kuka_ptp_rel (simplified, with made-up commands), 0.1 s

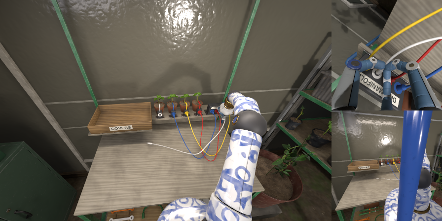R joints 36 52 13 59 -11 43 -118, 689 -344 194, 42 -19 -89, -2 98 -22, 0, tips 0 -12 133, 3 2 133, -7 5 132. Torso joints 578. Base. Camera 25 142 795, 78 -8 -62, -10 -99 0

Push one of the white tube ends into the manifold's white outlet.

PTP_REL {A1 1.18, A2 -0.63, A3 1.10, A4 2.18, A5 0.58, A6 -2.99, A7 -1.03}
GRIP(24.9)
